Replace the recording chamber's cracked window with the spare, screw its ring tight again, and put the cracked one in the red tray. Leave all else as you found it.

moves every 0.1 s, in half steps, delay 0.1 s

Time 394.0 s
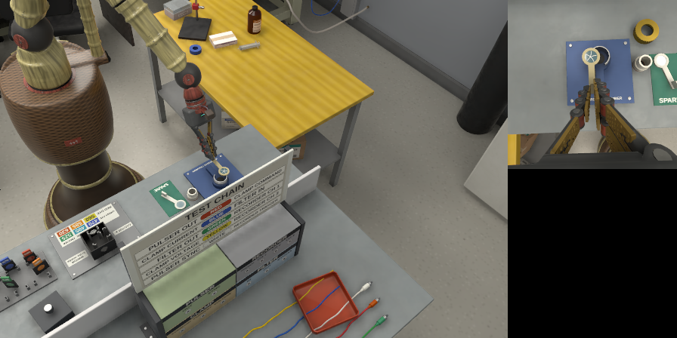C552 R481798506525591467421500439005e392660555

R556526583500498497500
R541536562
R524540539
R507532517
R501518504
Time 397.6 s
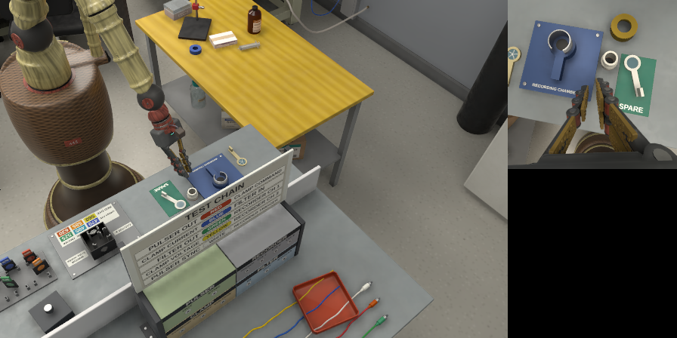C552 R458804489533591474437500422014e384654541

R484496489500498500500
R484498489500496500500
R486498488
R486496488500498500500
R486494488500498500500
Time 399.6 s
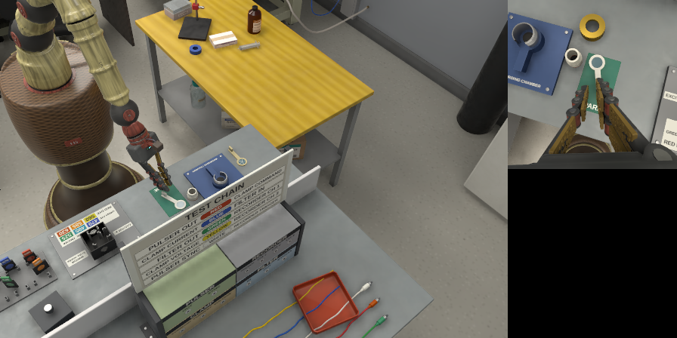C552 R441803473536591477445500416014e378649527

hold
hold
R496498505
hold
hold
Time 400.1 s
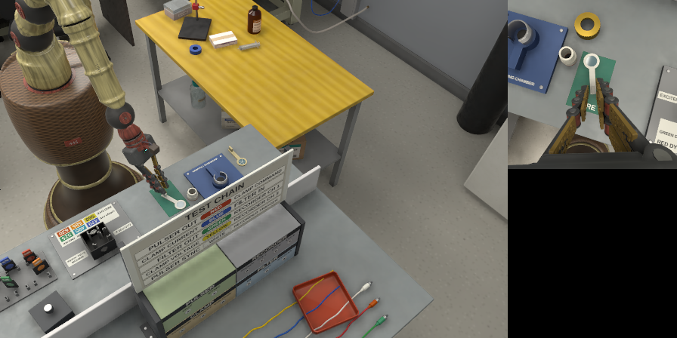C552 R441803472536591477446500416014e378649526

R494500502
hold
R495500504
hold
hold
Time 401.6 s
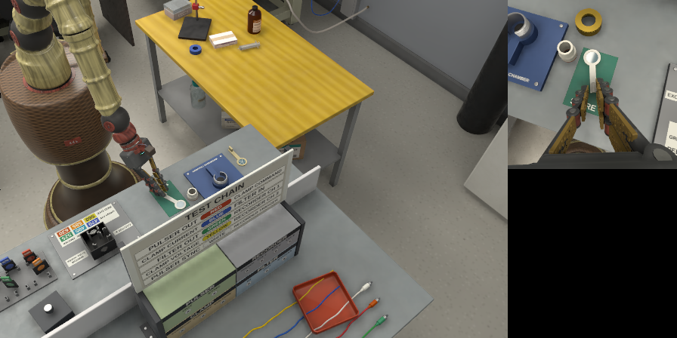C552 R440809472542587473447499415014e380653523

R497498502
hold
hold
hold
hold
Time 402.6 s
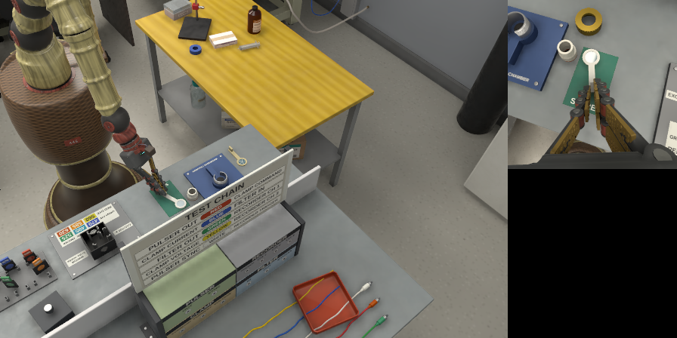C552 R440807473542587473447499415005e379651524

R516450515500506500500
R519464519500506500500
R517484517500504500500
R515494514502504499500
R514494512502506499500
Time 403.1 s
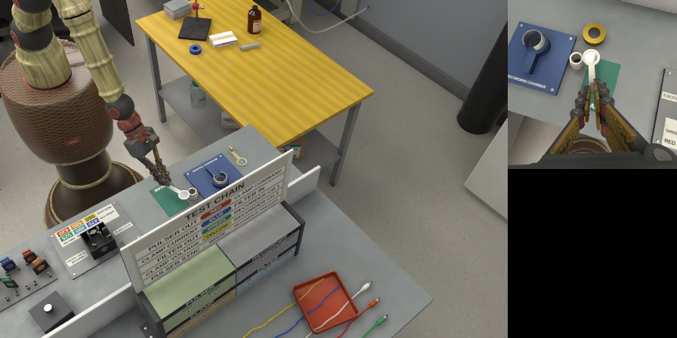C552 R444799476541587471444499417005e379647531

R514494515
R515492516500504500500
R515490514500504500500
R515490514500504500500
R515494514500504500500
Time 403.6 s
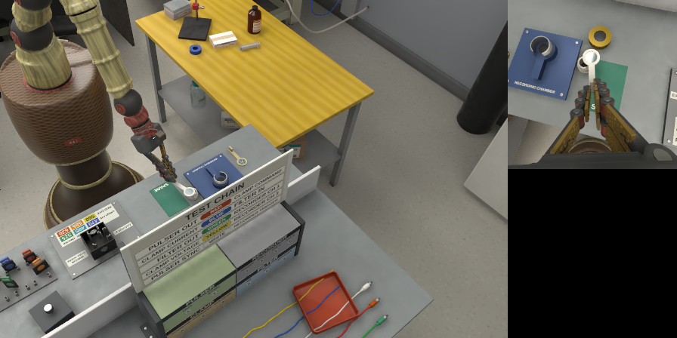C552 R448798479540587470440500420005e380647534

R514494512500504500500
R512494509499504498500
R506498511
R504500512497504500500
R506498511
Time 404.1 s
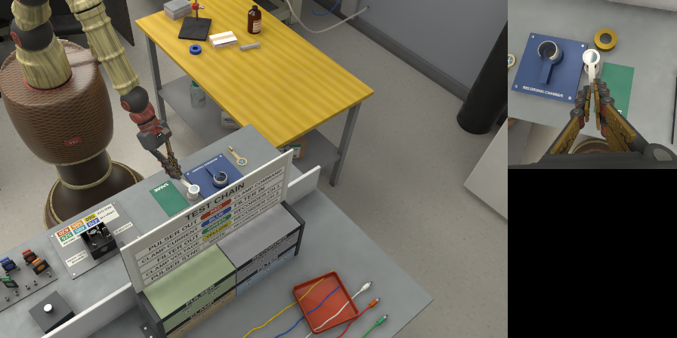C552 R452798482540587470438501421005e381648537

R508496511497506502500
R510496510
R508498511495506504500
R510492510
R506492508496506501500
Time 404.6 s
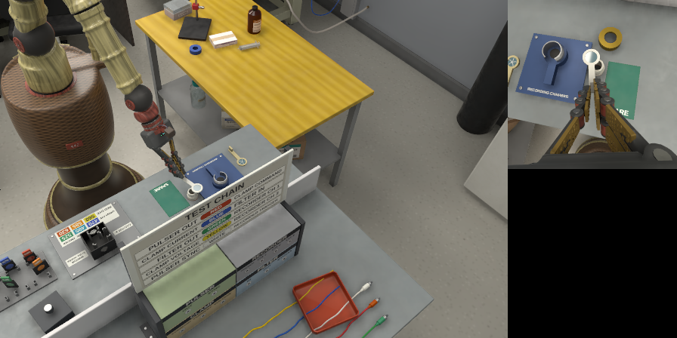C552 R455798484539587469436501423005e372657547

R503502510498506501500
R508502507500504500500
R509500508500504500500
R525498524500508500500
R551496545499514498500
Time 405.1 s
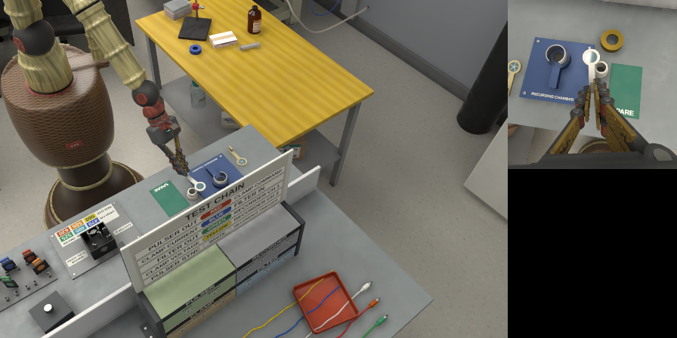C552 R458798486536587466432500426005e372662550

R568494554499518498500
R572496556499520498500
R556498546499516498500
R534498529500510497500
R515496514500506497500
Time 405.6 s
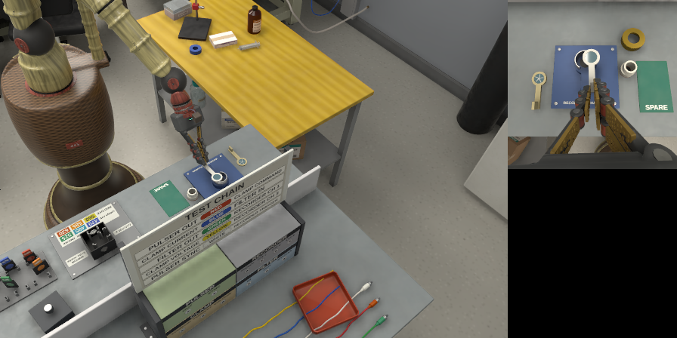C552 R474798499531587461423499437005e378670557

hold
R497496502
R497496502
hold
hold
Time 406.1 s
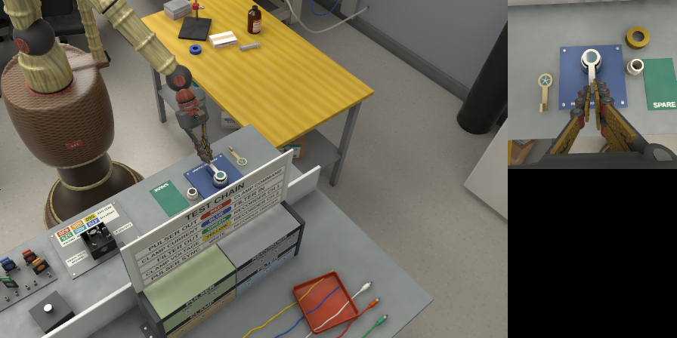C552 R476798501531586460421500439005e379671558

hold
hold
hold
hold
R499494498
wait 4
R497496502
R497498502
R495502504
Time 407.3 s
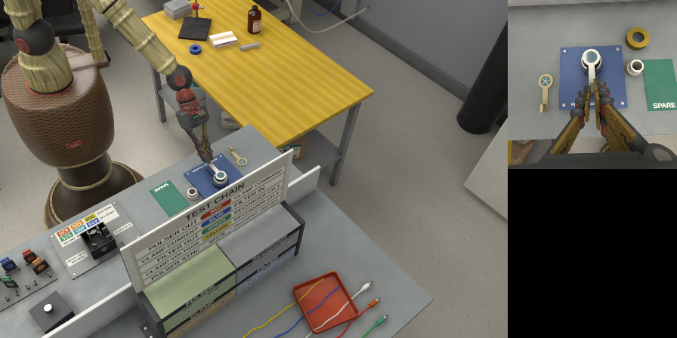C552 R476798500531586460421500439005e379671558

R495506504
R497510502
R498512501
R496514501
R496514501
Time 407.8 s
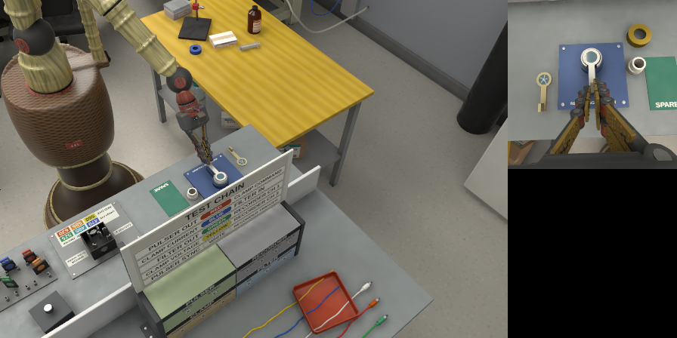C552 R476801501531586460421500439005e380673558

R498510501
R498504501
R498502501
hold
hold
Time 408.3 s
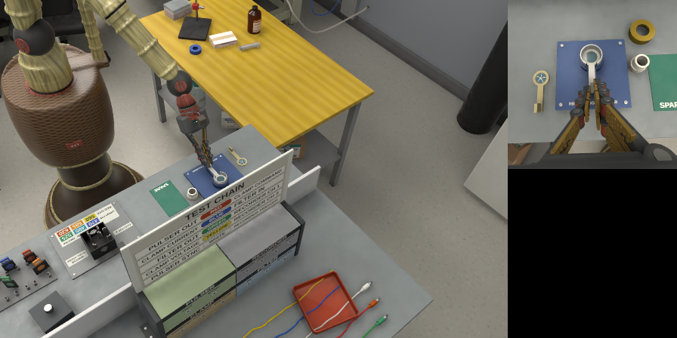C552 R476804501531586460421500439005e381674557

R496500501500500500510
R496500501501500502508
hold
R496500501500500500500
hold
hold
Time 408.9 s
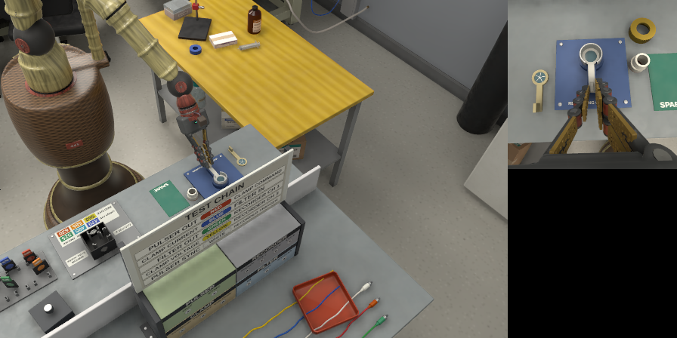C552 R476805501531587460421500439014e381674557

R497492502
R497478502
R497466500500500500528
R494468489505500504500
R488482477510500507500
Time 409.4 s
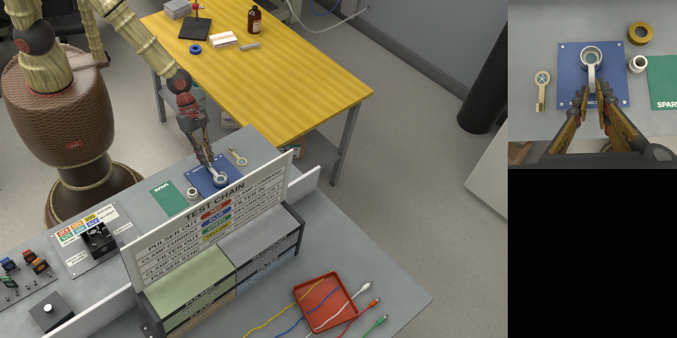C552 R476800500531587460421500439014e380670557

R481494454518500514500
R474498437525500521500
R471496427531500525500
R469496428532498523500
R470494430532498523500
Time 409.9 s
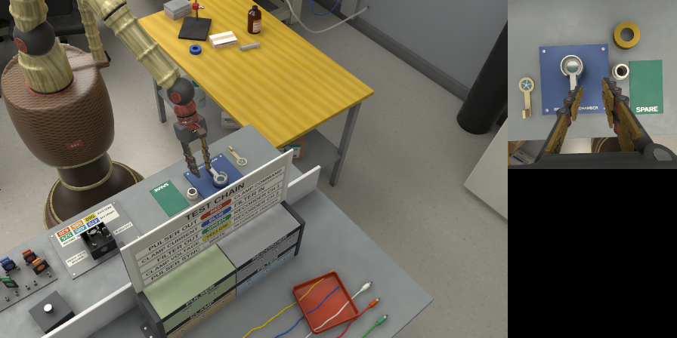C552 R470799485515597480421499439042e387669541

R471496434529498523500
R478506449522500516500
R485514469513500510500
R490510487
R496498498500500500500
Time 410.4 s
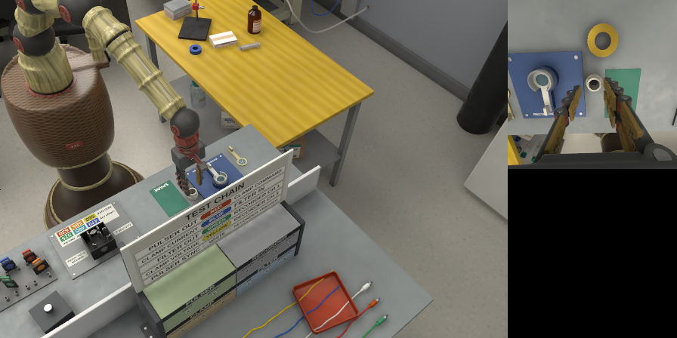C552 R465802471500600500422500438042e393678528

hold
R497496500
hold
R497502500
R497504502
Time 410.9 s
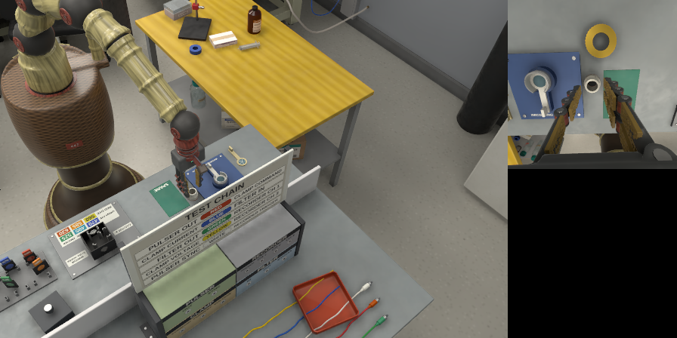C552 R465802471500600500421500438042e393678527

R497510502
R497514502
R497516502
R498514501500500500483
R498508501
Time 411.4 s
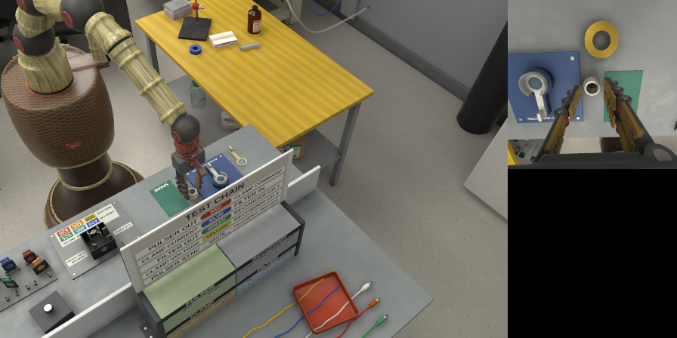C552 R465806472500600500421500438042e394680527

R497504500
hold
hold
R497496502
hold
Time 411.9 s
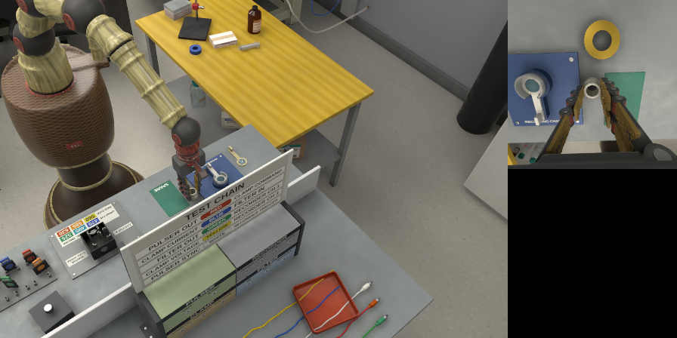C552 R465808471500600500421500438029e394681526

hold
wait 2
R498494501
R498482501
R498468501
R508452507500498500500
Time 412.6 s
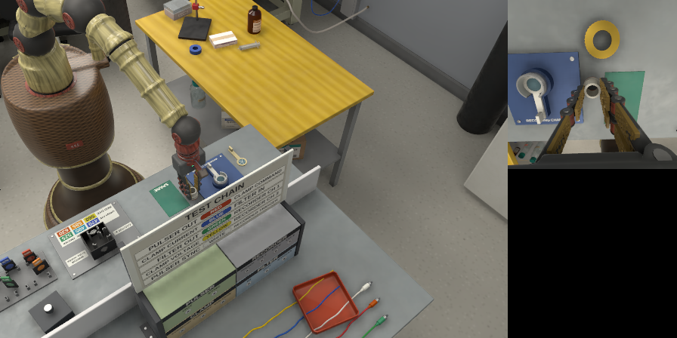C552 R465805471500600500421500438028e393679527

R522448516500496500500
R545456531500492500500
R567474543500488500500
R577486547500486500500
R573494545500488500500
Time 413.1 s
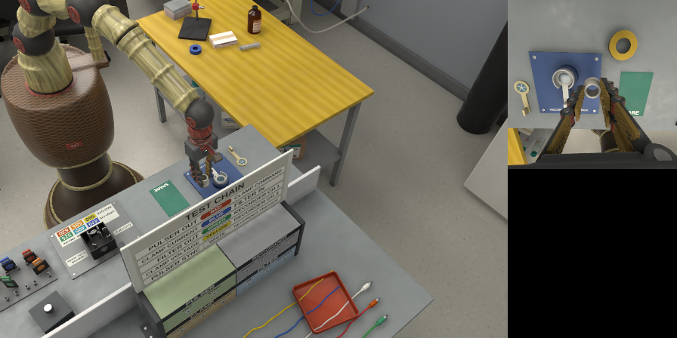C552 R479796480499600500427499432028e399680532

R555496534499492498500
R531496522500494497500
R512494509
hold
hold
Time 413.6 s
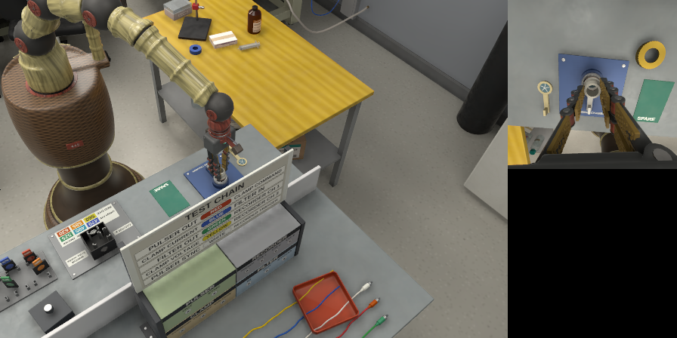C552 R488796485500600500430500428028e404682534

hold
hold
R497496502
hold
R497496502
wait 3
R497496502
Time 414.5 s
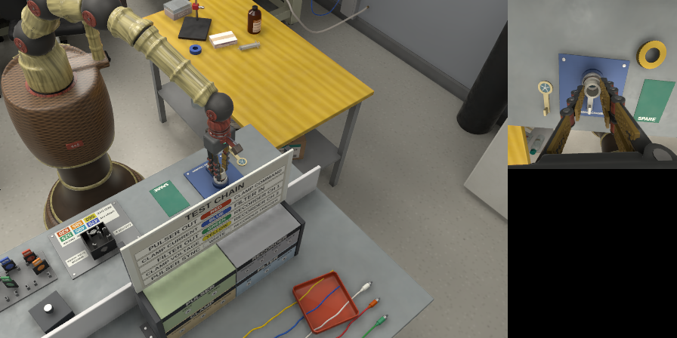C552 R488796485500600500430500428028e404682534

R497500502
R497504502
R498508501
R498510501
R496510501
R496510501
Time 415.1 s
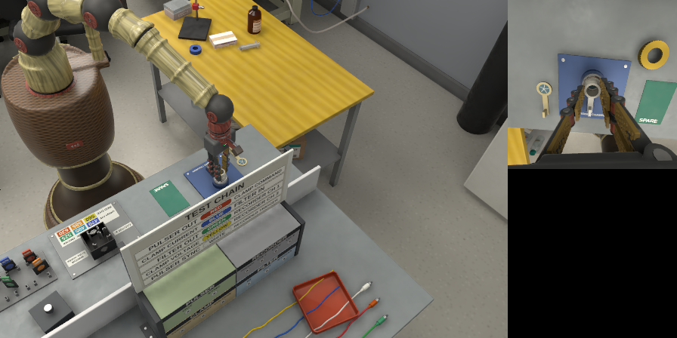C552 R488799485500600500430500428028e405684533

R497504502
R497500502
hold
hold
R498498501500500500513
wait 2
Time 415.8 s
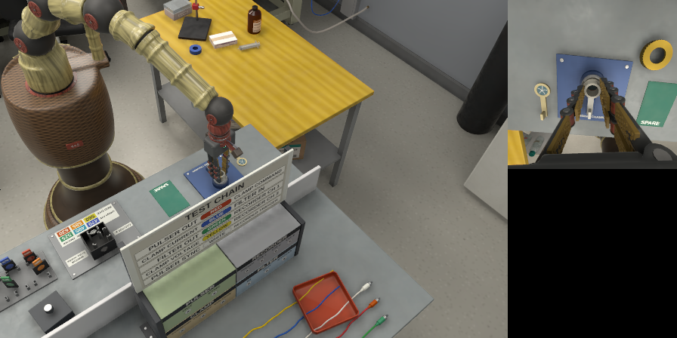C552 R488801485500600500430500428028e405685533

hold
hold
hold
R496494501
hold
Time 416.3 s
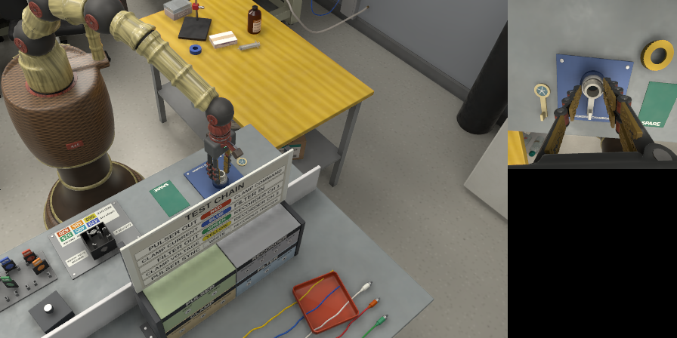C552 R488801485500600500430500428041e405685533

R496486501
R498472501
R495466494500500500531
R489474486500502500500
R480486463500506500500
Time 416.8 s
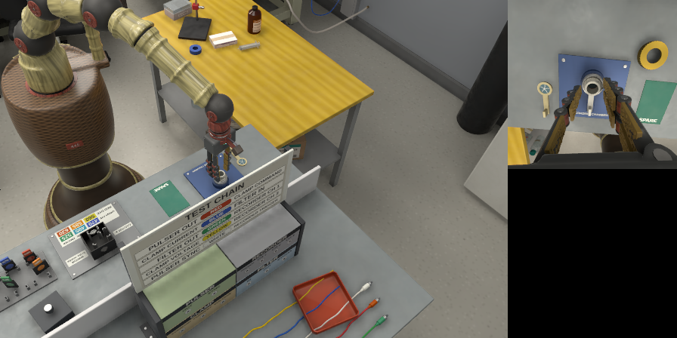C552 R487796484500600500430500429041e404682533

R471494437500510500500
R463500420500512500500
R462502419500514500500
R462508419500514500500
R463518420499514498500
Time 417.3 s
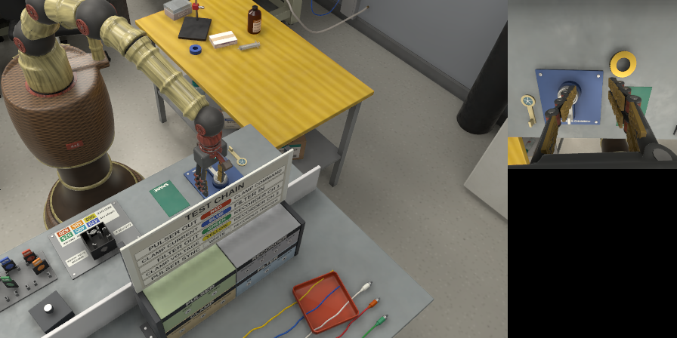C552 R480797466500600500423500436069e401686523

R469528431497512500500
R477538452498508501500
R485534476
R492516493
hold
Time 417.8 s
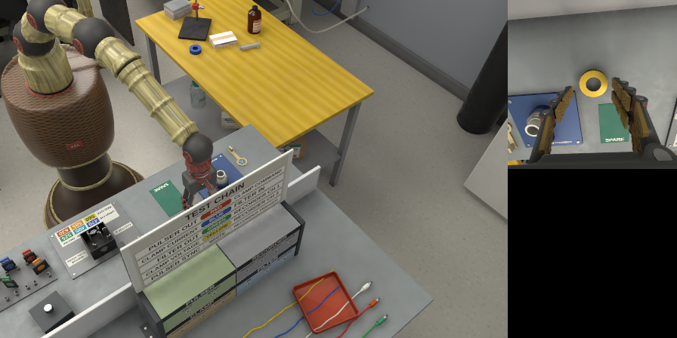C552 R474806452499600501419500442072e400693516

R498494504499500498500
hold
R497498500
R497500500
R497502502
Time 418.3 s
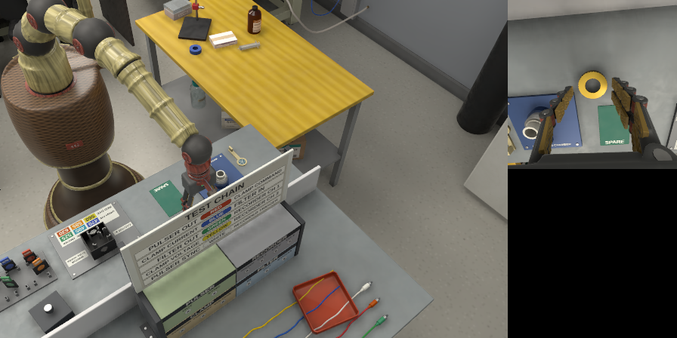C552 R474805452500600500419500442072e400693516

R497506502
R497512502
R497516500
R497516500
R496512501500500500460
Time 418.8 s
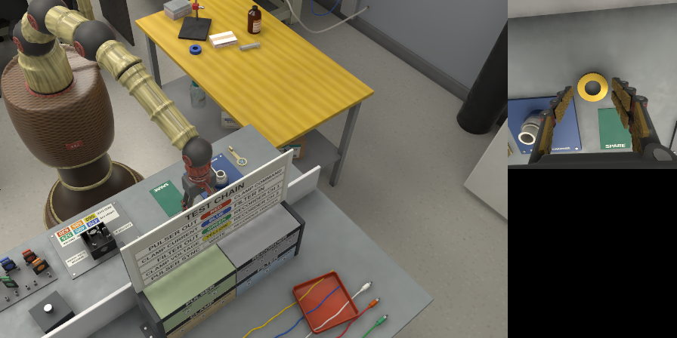C552 R474809452500600500419500442072e401696515

R497506502499500498460
R497502502499500498460
hold
hold
R498494501500500500460
